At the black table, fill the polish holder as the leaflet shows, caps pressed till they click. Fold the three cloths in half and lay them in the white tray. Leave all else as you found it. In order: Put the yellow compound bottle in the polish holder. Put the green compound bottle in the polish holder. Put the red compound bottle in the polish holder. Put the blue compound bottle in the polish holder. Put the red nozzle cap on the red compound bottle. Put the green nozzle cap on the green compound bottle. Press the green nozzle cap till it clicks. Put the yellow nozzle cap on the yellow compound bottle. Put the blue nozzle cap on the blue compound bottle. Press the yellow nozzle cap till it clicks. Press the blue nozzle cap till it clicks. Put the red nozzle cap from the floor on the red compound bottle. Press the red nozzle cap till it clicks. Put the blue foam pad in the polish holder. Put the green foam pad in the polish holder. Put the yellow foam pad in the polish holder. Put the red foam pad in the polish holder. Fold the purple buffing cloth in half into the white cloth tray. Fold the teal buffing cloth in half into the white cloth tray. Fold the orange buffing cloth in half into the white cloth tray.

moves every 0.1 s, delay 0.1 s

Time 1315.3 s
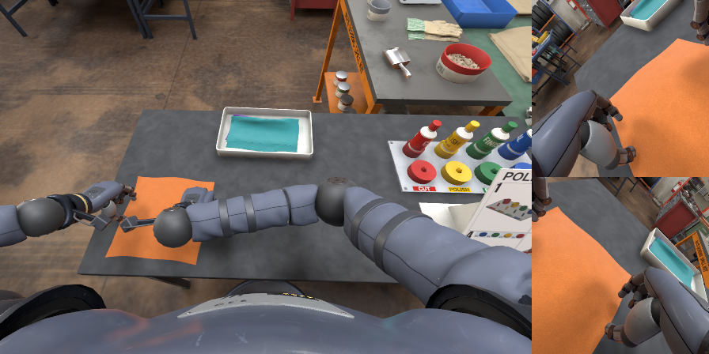C560 R453653308501600500495501600029t515516624i515577626m506544574r490540566l479539559e534605295 L402653312501600501480501402029t515484625i515423626m506456574r490460566l478460559e362551240 E500560

R497506494e496501498 L498506495
hold
hold
hold
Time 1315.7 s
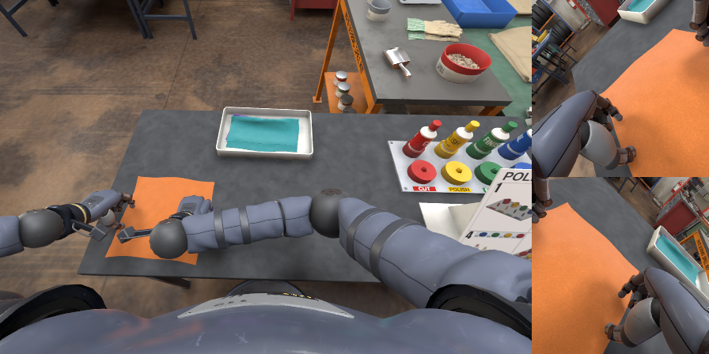C560 R451656305500600500495500600029t515516624i515577626m506544574r490540566l479539559e533607292 L400656309501600501480501402029t515484625i515423626m506456574r490460566l478460559e362551240 E500560

R500500500 L500500500
hold
R500502500 L500501500
R500503500 L500502499
R501504500 L501503499500500501500
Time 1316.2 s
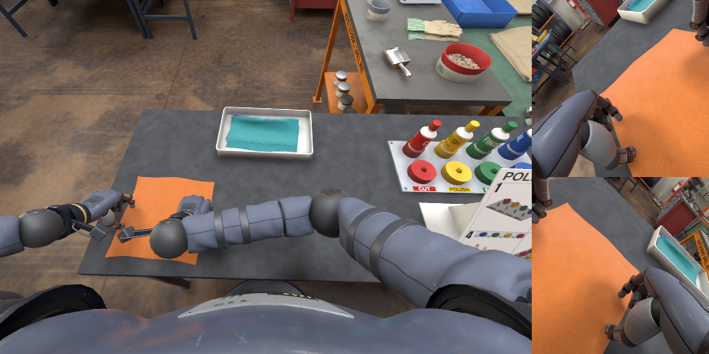C560 R451656305500600500495500600029t515516624i515577626m506544574r490540566l479539559e533607292 L400657309501600501480501402029t515484625i515423626m506456574r490460566l478460559e361551240 E500560

R501504500 L501503499
R500504500 L501503499
R500503500 L500503500
L500502500
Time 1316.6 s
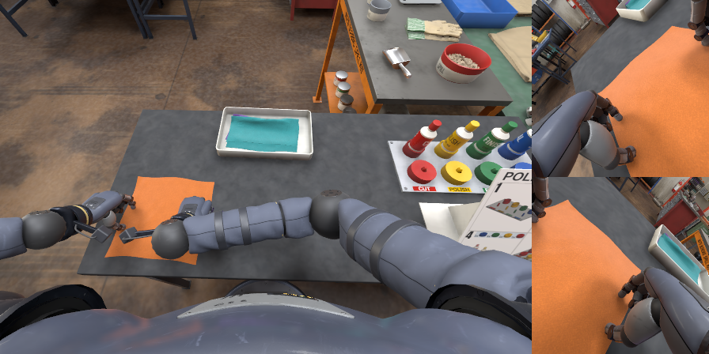C560 R451658305500600500495500600029t515516624i515577626m506544574r490540566l479539559e533607291 L400658309500600501480500402029t515484625i515423626m506456574r490460566l478460559e361552241 E500560

hold
R500500500
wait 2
R500502500 L500501500
R500503500 L500502500
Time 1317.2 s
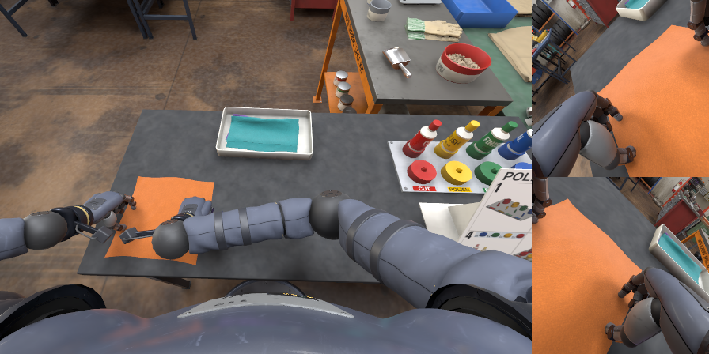C560 R451658305500600500495500600029t515516624i515577626m506544574r490540566l479539559e533607291 L400658309500600501480500402029t515484625i515423626m506456574r490460566l478460559e362552241 E500560

L500503500
R500502500 L500504500
R500503500
R500504500500500500500 L500503500
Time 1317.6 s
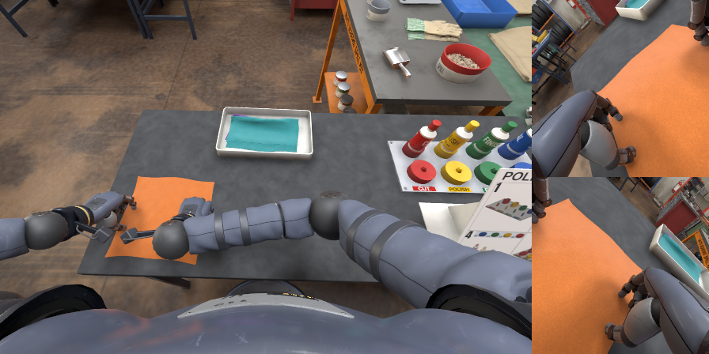C560 R451659305500600500495500600029t515516624i515577626m506544574r490540566l479539559e532607291 L400659309500600501480501402029t515484624i515423626m506456574r490460566l478460559e361553241 E500560

Ri500499499
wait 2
R501504500
hold
Ri500500501
hold
Rt500499501
hold
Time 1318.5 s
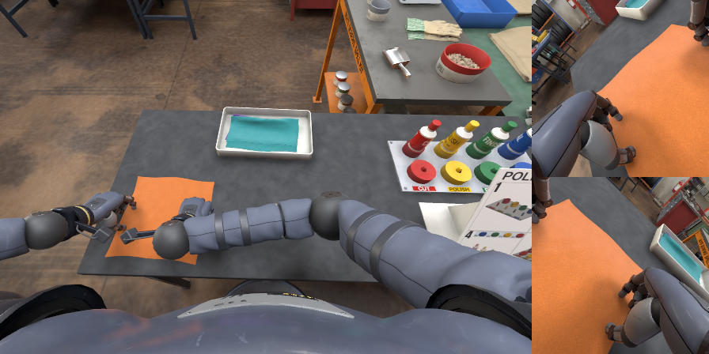C560 R450659305500600500495500600029t515517624i515577625m506544574r490540566l479539559e532608291 L400659309500600501481500402029t515484624i515423626m506456574r490460566l478460559e361553241 E500560

hold
Rt500504500i500495500 Lt500495500i501504500
Rt500512500i500487500 Lt500487500i500512500
hold
R501504501t501502499 Lt500499500i500513500
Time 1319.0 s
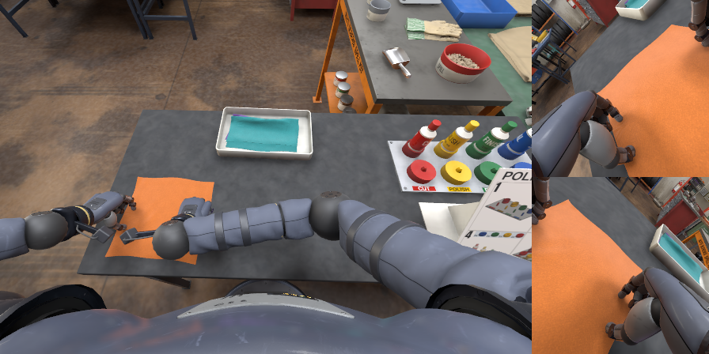C560 R450659305500600500495500600025t514519625i514574626m506544574r490540566l479539559e532608291 L400659309500600501480501402022t515479625i515426626m506456574r490460566l478460559e361553241 E500560

Rt502516496i502485496m500500499r500500499l500500499 L499503500t501490498i502515497m500500499r500500499
Rt503527493i504477492m500500497r500500497l500500497 L499503499499499500500t502478494i504526492m500500497r500500497l501500498
Rt503533490i505472489 L499504498t503469489i506532487
R501503501t503525491i503482492m500500497r500500497l501500497 L500503499i504521491m500500497r500500497l501499497
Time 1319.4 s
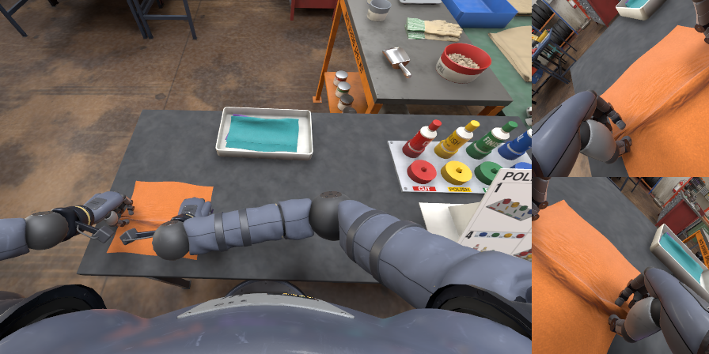C560 R451659305500600500495500600000t516536622i518552621m506544572r490540564l479539557e532607291 L400659309500600500481500402000t516463622i517446622m506456572r490460564l479460558e361553241 E500560

Rm500500497r500500497l501501498 L500502500t502483493m500500497r500500497
R500503501i499487494m500500497r500500497l501501498 Lt502482493m500500497l501500498
Rt502518493i501486494m500500497r500500497l500500498 L500503500m500500497r500500497l500500498
R501503501m500500497r500500497l500500498 Lt501484494i501515494m500500497l500500498
